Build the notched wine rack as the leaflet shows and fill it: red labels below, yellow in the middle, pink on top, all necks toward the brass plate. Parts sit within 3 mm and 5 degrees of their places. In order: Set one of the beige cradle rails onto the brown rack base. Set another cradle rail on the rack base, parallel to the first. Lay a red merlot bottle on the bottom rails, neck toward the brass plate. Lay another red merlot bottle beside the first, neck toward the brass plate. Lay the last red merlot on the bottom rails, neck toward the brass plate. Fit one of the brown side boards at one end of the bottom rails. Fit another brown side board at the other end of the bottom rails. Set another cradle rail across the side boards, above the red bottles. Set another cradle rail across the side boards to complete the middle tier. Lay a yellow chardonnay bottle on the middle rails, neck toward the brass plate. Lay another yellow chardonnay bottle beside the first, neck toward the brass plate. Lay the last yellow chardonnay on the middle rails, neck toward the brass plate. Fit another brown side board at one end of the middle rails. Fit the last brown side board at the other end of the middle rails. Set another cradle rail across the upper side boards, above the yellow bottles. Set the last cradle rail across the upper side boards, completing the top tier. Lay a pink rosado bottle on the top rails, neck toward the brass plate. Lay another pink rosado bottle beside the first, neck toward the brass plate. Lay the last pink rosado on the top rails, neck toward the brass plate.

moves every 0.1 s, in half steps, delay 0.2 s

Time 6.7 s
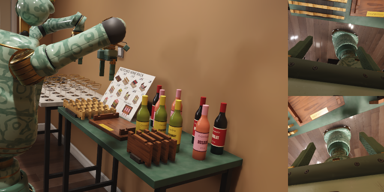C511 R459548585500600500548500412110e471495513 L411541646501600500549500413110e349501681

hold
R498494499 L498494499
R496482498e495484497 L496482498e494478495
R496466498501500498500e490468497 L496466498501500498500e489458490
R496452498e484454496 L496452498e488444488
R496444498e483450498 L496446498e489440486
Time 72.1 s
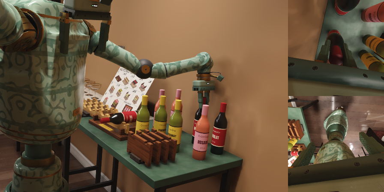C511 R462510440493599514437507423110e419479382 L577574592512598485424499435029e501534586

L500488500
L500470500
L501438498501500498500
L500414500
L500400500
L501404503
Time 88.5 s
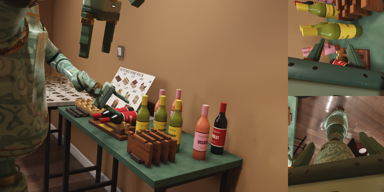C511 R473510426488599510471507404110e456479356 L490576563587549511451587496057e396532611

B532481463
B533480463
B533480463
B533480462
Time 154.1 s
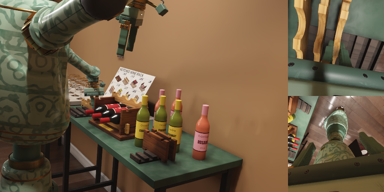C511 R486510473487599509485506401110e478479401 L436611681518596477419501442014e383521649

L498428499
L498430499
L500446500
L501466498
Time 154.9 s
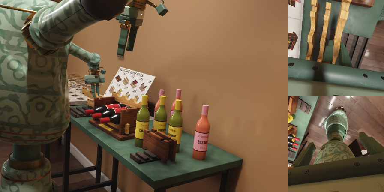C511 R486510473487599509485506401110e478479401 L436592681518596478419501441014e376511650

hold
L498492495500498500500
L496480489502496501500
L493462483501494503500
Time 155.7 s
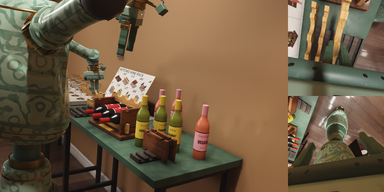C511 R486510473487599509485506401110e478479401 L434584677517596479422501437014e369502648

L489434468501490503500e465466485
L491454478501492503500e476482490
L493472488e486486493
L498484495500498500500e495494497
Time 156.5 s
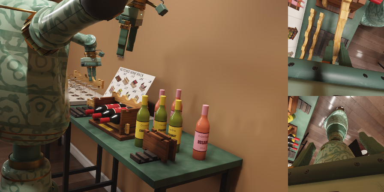C511 R486510472487599509485507401110e478480401 L431566668517597482428500430014e360493645

B499493491
B498483476
B496471460
B494461448
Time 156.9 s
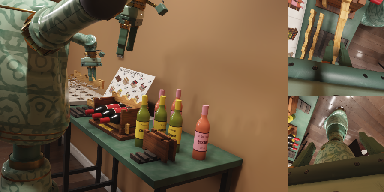C511 R485510470487599508483506402110e476479395 L434567667516597482427499432014e365493643

B493457442
B493457442
B494463449
B495472461
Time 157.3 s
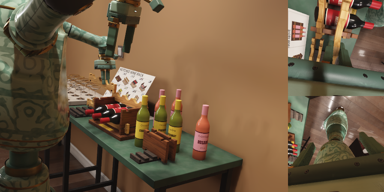C511 R481510440488599511469507405110e459480368 L460566643513597480418500443014e389493630

B497484478
hold
hold
hold
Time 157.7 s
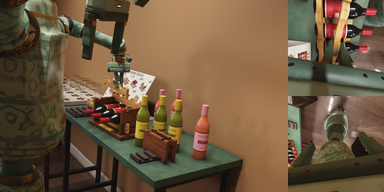C511 R475510422489599512460507409110e449480356 L474566626511597479413500452014e399493622

hold
hold
hold
L499500502
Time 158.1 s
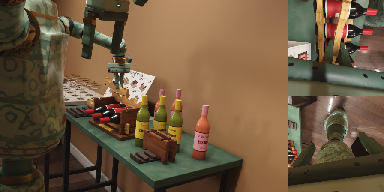C511 R475510424489599512460507409110e449480356 L473566627511597479413500451014e399493623

hold
hold
hold
L500496491
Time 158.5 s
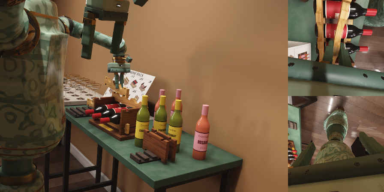C511 R475510424489599512460506409110e449480356 L473567627511597479413500451014e399493623

L501494480497498501500
L502492461497494501500
L502494443496490500500
L504504428496486498500
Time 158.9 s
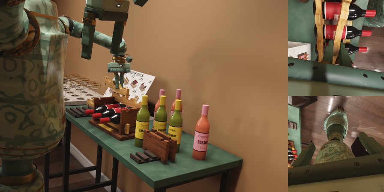C511 R475510424489599512460506409110e449480356 L473566624511597478413499450014e398493623

L504516424497482496500
L503528435498484495500
L502534452498486495500
L499528470499490497500
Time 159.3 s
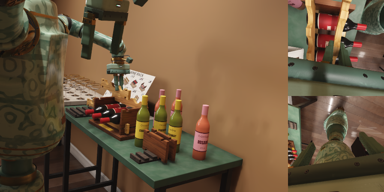C511 R475510423489599512460506409110e449480356 L474568610515596478419499441014e397491622

L498518486
L500508496
hold
hold
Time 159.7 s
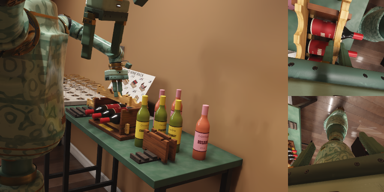C511 R475510424489599512460507409110e449480356 L474573604518596478423500437014e398492622

hold
hold
hold
L499498502
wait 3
L498500499
L497504501503498499500
L497508501
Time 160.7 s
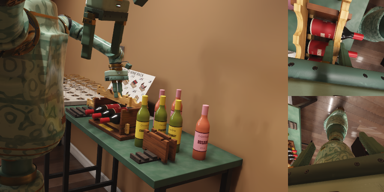C511 R475510424489599512460507409110e449480356 L474573605518596478423500437014e398492622

L497510501
L500510500
L500510500502500501500
L498510499
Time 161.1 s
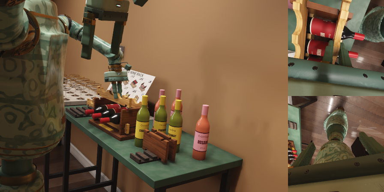C511 R475510423489599512460507409110e449480356 L474575605519596479423501436014e398492622

L498508499
L499508502
L499510502
L500510500
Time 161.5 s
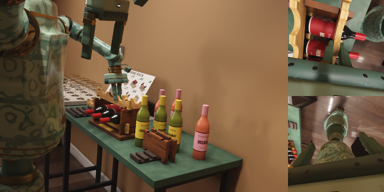C511 R475510423489599512460507409110e449480356 L474577605519596480423501436014e399493623

L500508500
L498508499
L498510499
L500510500
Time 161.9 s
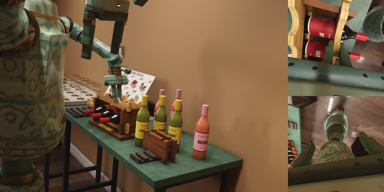C511 R475510424489599512460507409110e449480356 L474580605519596480423501436014e400494623

L499510502
L497508501
L497508501
L498506499
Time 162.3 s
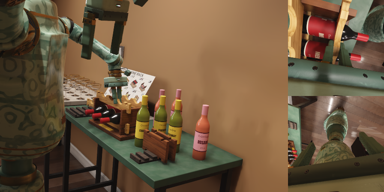C511 R475510423489599512460507409110e449480356 L474582605519596480423501436014e400495623

hold
hold
L500500500500500500500
hold
hold
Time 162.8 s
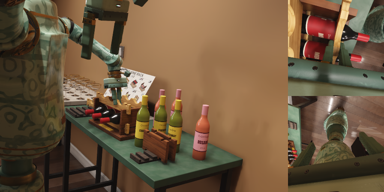C511 R475510423489599512460507409110e449480356 L474583605519596479423501436014e400495623

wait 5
L500498500500500500516
L500500500
hold
hold
L500498500
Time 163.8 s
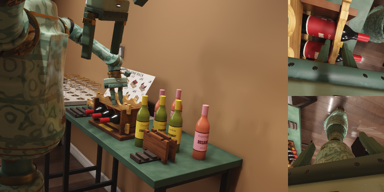C511 R475510423489599512460507409110e449480356 L474583605519596479423501436030e400495623

L498492499
L500484500
L506470496
L518460491
L538452483
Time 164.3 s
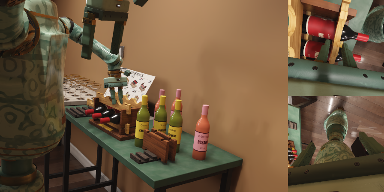C511 R475510424489599512460507409110e449480356 L474580605519596479423501436030e400494623

L557450475
L578456469501500498500
L590464462499500497526
L596468459
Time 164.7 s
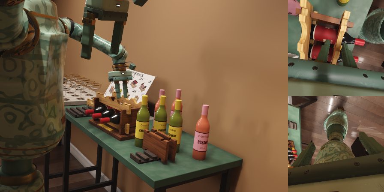C511 R475510423489599512460507409110e449480356 L483571601519596479423502436030e406499624

L597468457501500498500
L595468453
L590468449503502499500
L586470444505502503500e604524467
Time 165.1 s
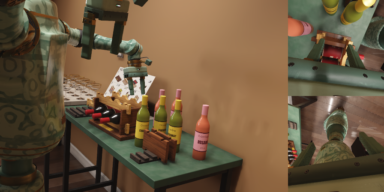C511 R475510424489599512460506409110e449480356 L503564592520596479423502436056e424512622

L582470438509502504500e608514458
L578470434510502507500
L573474429511502510500
L572482431514500512500
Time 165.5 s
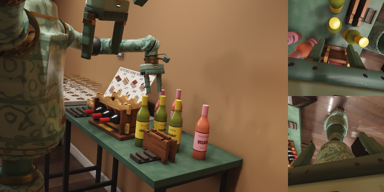C511 R475510424489599512460506409110e449480356 L520558580517597483422503437056e446516613

L570490434515500514500
L563498444515498514500
L554502455513496513500
L537506471511496510500
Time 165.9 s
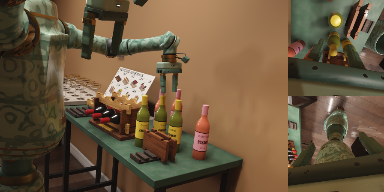C511 R475510423489599512460506409110e449480356 L535554566507599492422500438056e468513596

L521504484508498506500
L508504493
hold
hold
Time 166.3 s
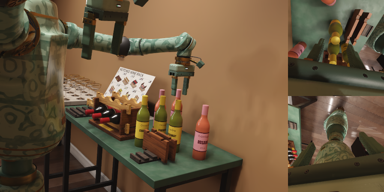C511 R475510423489599512460506409110e449480356 L543555561500600499423500436056e475511586

L499500502
hold
L500508500
L500520500
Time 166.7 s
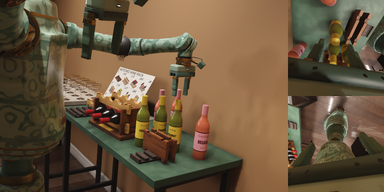C511 R475510423489599512460507409110e449480356 L543556561501600499423500436056e475511587

L500540500497500501500
L500554500
L500562500
L500560500
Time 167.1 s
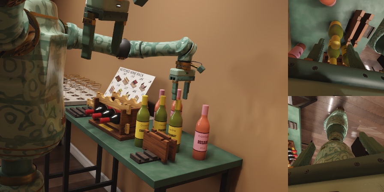C511 R475510423489599512460507409110e449480356 L543563560500600498423499436056e475515586

L498546499
L497530501
L498514499
hold
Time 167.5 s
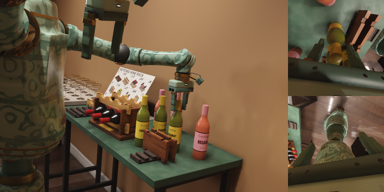C511 R475510423489599512460507409110e449480356 L543573560500600498423499436056e474520585

hold
L499498502500500500460
L499498502500500500460
L499498502500500500460
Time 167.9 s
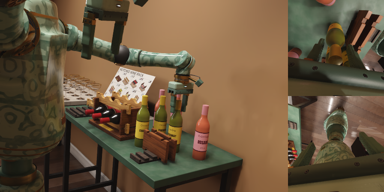C511 R475510423489599512460507409110e449480356 L543574560500600498423499436052e474521585

L500498500500500500471
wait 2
L500486500
L500470500
L500440500
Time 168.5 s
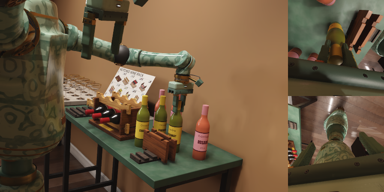C511 R475510423489599512460507409110e449480356 L543574561500600498423498436029e474521585

L501412498
L500400500
L502406501
L502428501
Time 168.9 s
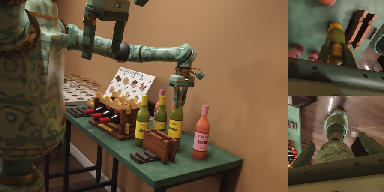C511 R475510424489599512460506409110e449480356 L543561561500600497423498436029e475513586

L500450500
L498474499
hold
hold
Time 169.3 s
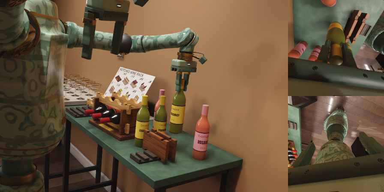C511 R475510424489599512460506409110e449480356 L543549561500600498423498436029e476507586

L499494502501500498500
L499494502504500496500
L498494504506504492500
L496496507508506488500
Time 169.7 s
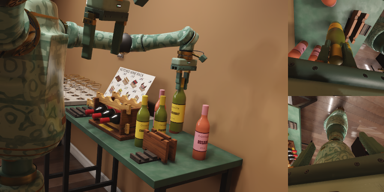C511 R475510424489599512460506409110e449480356 L543549561501600498423500436029e476508587

L496496509512508486500
L496496512515510483500
L496496513517512479500
L496494516518512473500
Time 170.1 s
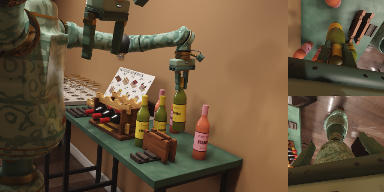C511 R475510424489599512460506409110e449480356 L543549563511599506421512440029e473509591

L496494516519514471500
L496494516520514470500
L496494516518514469500
L496492516518514469500
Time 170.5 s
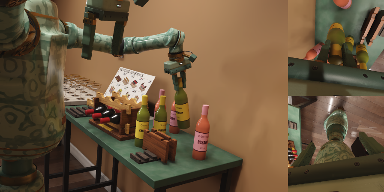C511 R475510424489599512460507409110e449480356 L543549566531594516420535451029e466513598

L496492516516514468500
L496492513516514468500
L496492513516514468500
L496492513515512465500
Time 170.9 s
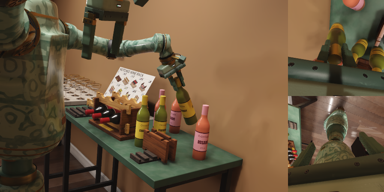C511 R475510424489599512460507409110e449480356 L543548569554581522427559464029e458518605

L495492515515512465500
L495492515513512464500
L496490513512514466500
L494490513512512466500
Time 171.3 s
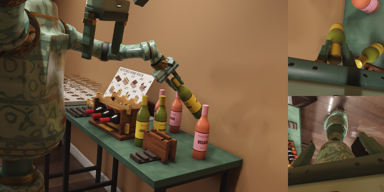C511 R475510424489599512460507409110e449480356 L542548572574563524442578477029e449521610

L495490511509510469500
L496490509508510470500
L496490509507508477500
L495492506505504480500
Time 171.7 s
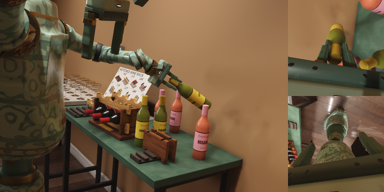C511 R475510424489599512460507409110e449480356 L542547574588543519459590487029e440522614

L496492503503502486500
L497494501504502488500
L497492501504500491500
hold
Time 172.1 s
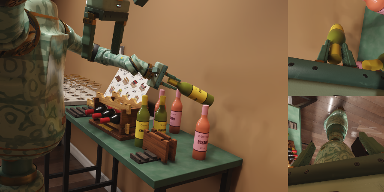C511 R475510424489599512460507409110e449480356 L541546575593533517468594490029e437523615

L498494499502500492500
hold
hold
hold
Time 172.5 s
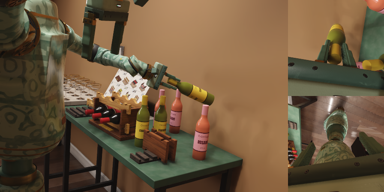C511 R475510424489599512460506409110e449480356 L541546575594530517471595492029e437523615

B501493506
B502482517
B504469530
B505459539
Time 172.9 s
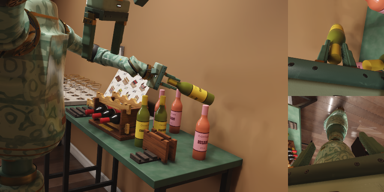C511 R476510424489599511461506408110e453480354 L540546576594530518471595491029e435523613

B506451545
B507448548
B507449548
B507454544
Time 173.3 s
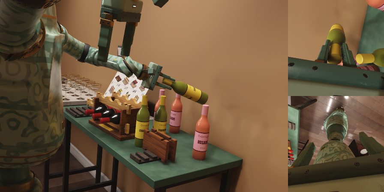C511 R487510414488599510472506404110e473480343 L533546573591530529472595488029e423523598

B505462536
B504473525
B502487513
hold
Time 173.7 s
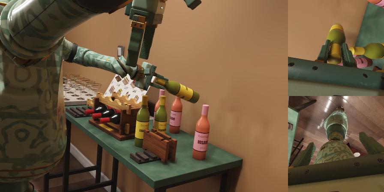C511 R499510407486599509483507402110e491480335 L526546570587530539474595485029e415523583

hold
hold
L499492497504500493500
hold
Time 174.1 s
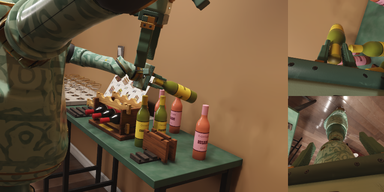C511 R500510407487599509484506401110e492480335 L525546571586530540474595484029e414523583

hold
hold
hold
hold
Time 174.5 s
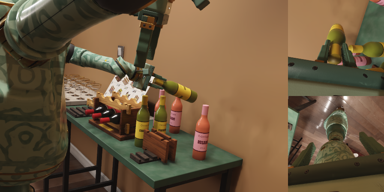C511 R500510407487599509484506401110e492480335 L525546571587529540475596485029e414523583

L493496501504500493500
L487498505504498491500
L475498510505496489500
L463498515507494486500
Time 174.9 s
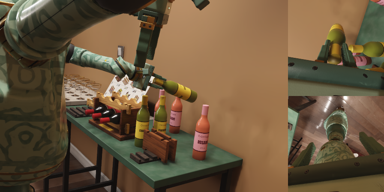C511 R500510407487599509484507401110e492480335 L525546571587528541476596485029e413524583

L449500522512492481500
L437502527512490479500
L426504532514488476500
L418506535515488474500
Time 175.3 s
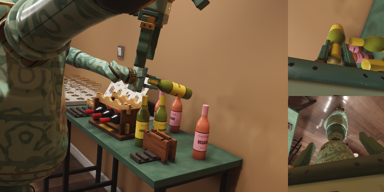C511 R500510407486599509484507401110e492480335 L516547575587518546486598489029e404523583

L412510534517488475500
L408512533515488478500
L407518530512488484500
L408522528508490488500
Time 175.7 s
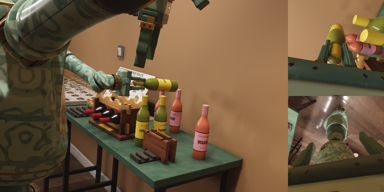C511 R500510407486599509484507401110e492480335 L499550582584500555502600497029e393520583

L412528524505492494500
L420532518504492496500
L428534514503492499500
L441532511503494499500
